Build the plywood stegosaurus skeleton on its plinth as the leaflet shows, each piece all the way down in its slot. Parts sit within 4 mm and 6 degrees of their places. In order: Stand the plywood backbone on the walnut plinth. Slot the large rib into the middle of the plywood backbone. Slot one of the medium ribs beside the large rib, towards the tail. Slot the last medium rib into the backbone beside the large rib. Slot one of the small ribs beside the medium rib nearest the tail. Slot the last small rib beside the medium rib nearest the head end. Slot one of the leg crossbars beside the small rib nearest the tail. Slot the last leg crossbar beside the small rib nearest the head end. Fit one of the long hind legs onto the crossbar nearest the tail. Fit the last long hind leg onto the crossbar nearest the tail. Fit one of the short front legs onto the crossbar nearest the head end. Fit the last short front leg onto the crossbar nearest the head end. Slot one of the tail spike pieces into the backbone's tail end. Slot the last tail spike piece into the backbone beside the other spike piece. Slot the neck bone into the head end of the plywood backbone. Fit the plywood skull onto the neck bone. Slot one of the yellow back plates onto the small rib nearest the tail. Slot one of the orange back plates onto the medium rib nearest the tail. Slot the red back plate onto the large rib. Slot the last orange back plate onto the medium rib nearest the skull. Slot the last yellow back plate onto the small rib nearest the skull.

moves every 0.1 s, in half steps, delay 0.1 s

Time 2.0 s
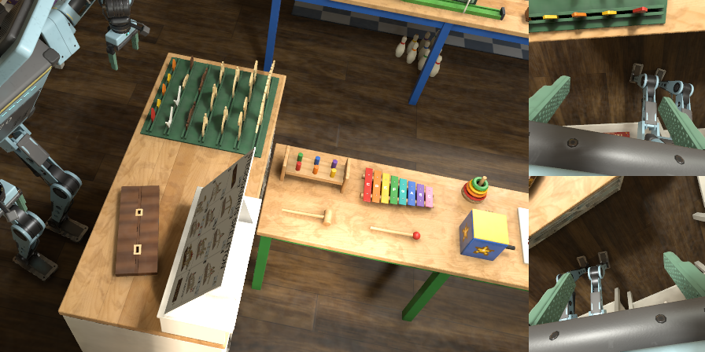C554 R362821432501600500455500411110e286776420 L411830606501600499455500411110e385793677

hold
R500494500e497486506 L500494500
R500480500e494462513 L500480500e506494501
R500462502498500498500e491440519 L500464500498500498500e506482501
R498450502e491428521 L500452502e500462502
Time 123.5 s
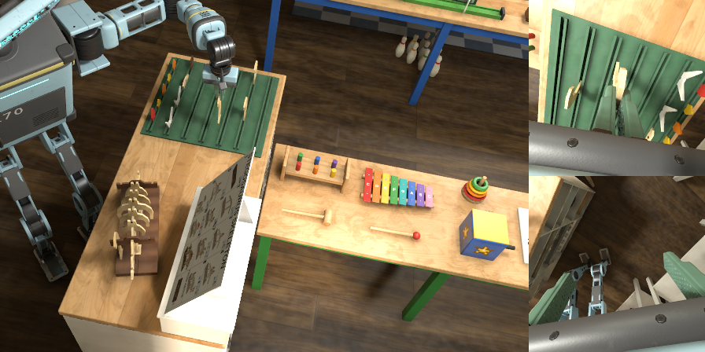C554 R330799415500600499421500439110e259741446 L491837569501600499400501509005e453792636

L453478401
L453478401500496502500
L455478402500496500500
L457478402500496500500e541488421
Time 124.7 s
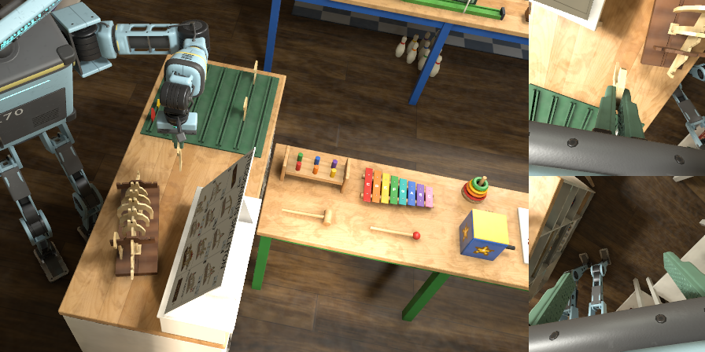C554 R330799415500600499421500439110e259742446 L464822503500600500400500498005e471784577

L468478398498496500500
L470478396498496500500
L472482396500496500500
L474478395498496498500
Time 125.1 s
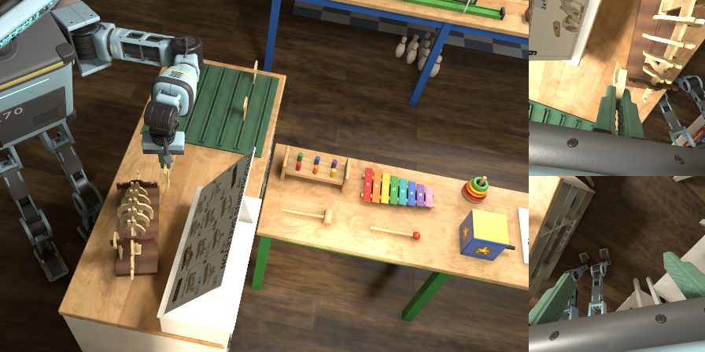C554 R330799415500600499421500439110e259741446 L457817480499600500400500495005e466779554

L474478395498496498500
L476478397498496498500e441478402
L479480400498496500500e432478404
L484486410498496500500
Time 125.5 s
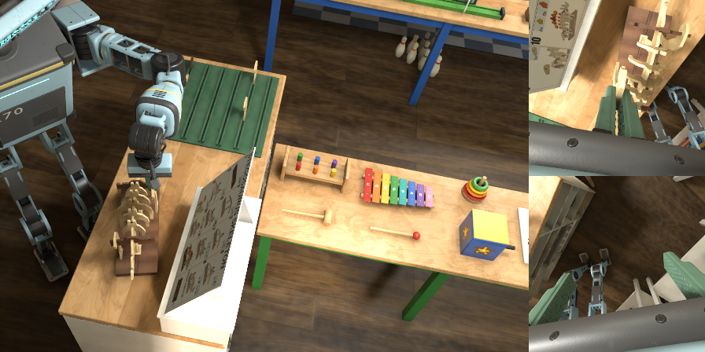C554 R330799415500600499421500439110e259741446 L452813457499600500400499492005e453775532

L487502429498496498500
L493524454
L498552475
L502578490500500500500
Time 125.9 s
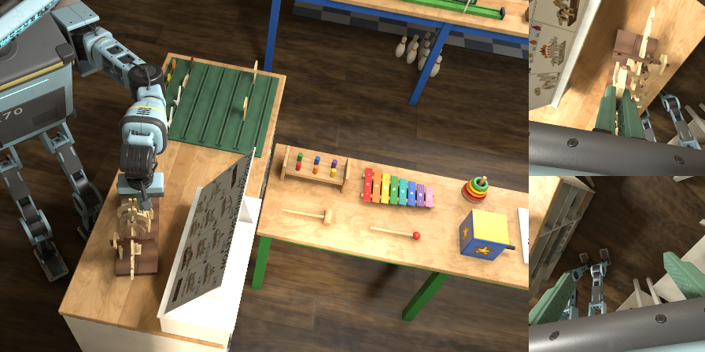C554 R330799415501600499421500439110e259741446 L449818446500600500401500490005e444778521

L502596498
L502594502e517544509
L500578502e511534508
L500556500e504526501
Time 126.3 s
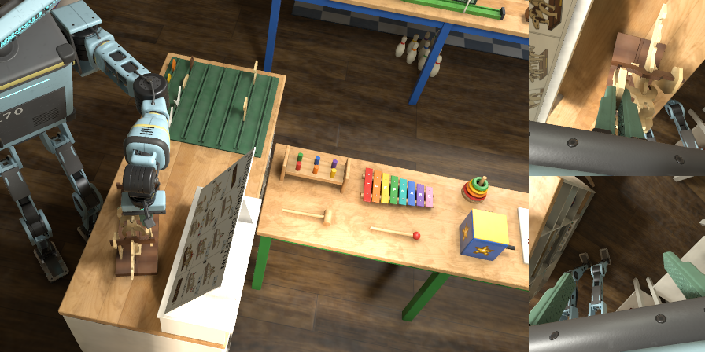C554 R330799415501600499421500439110e259741446 L450837446500600500401500490005e447787522

L500538500
L500520500
hold
hold
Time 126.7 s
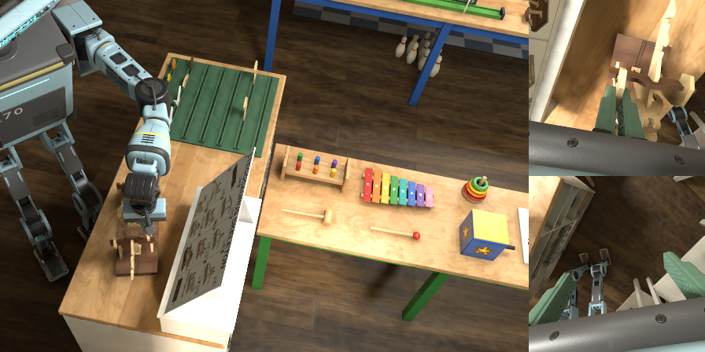C554 R330799415501600499421500439110e259741446 L450843446500600500401500490005e447790522

hold
L500504502
L500510502
L500518502
L500522502
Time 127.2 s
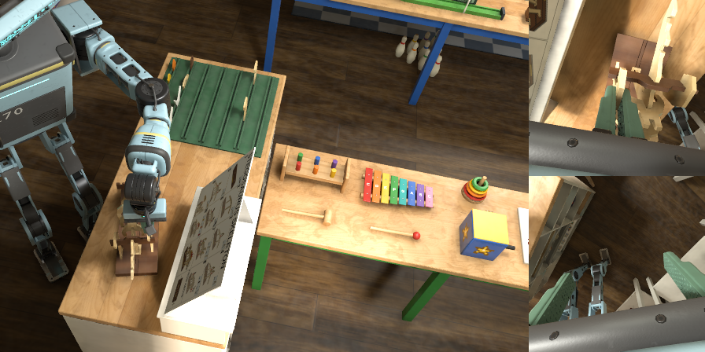C554 R330799415501600499421500439110e259741446 L450845446500600500401500490005e447791523

L500524500
L498522500
L498522500
L500522500
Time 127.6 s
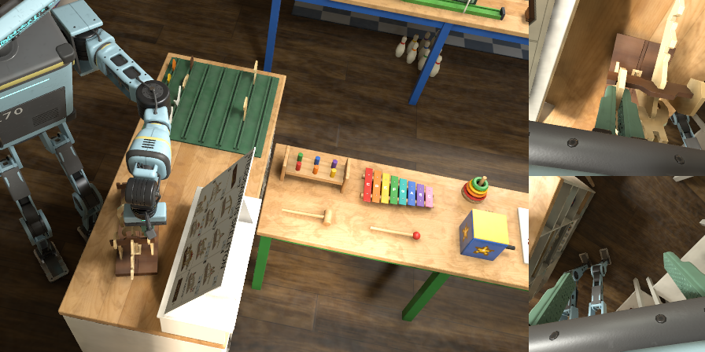C554 R330799415501600499421500439110e259741446 L449850446500600500401500490005e447794523

L500514498
L501504496
hold
hold
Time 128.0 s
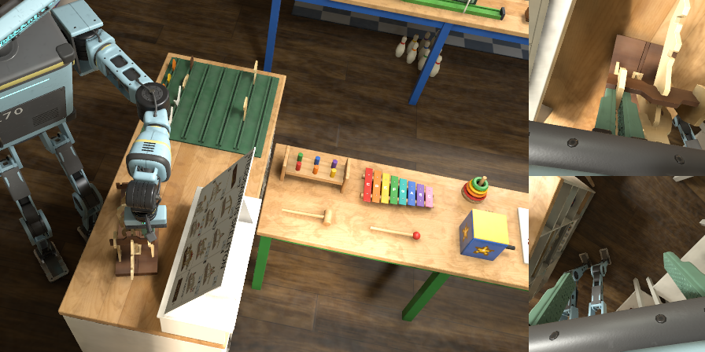C554 R330799415501600499421500439110e259741446 L449852446500600500401500490005e447795522

hold
L500500500500500500517
hold
hold
hold
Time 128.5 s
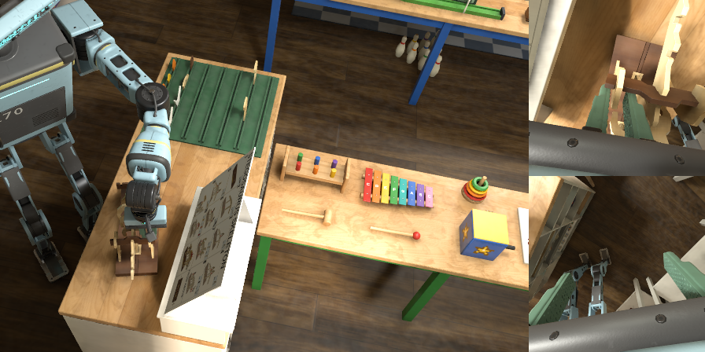C554 R330799415501600499421500439110e259741446 L449852446500600500401500490022e447795522

L500490500
L500472500
L500456500
L500450500
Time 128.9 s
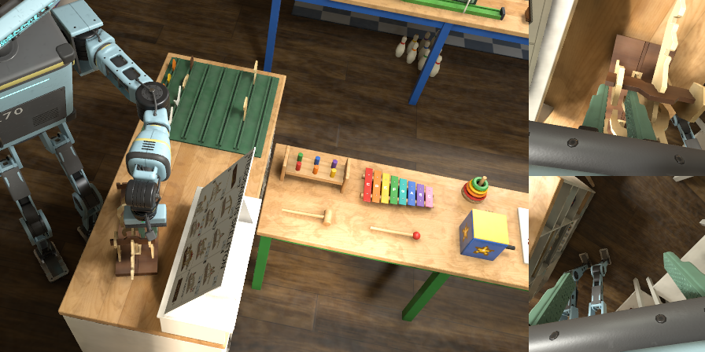C554 R330799415500600499421500439110e259741446 L449847446500600500401500490022e447792522

L505456509
L512468526500502500500e524476526
L524484552
L536494579500504500500
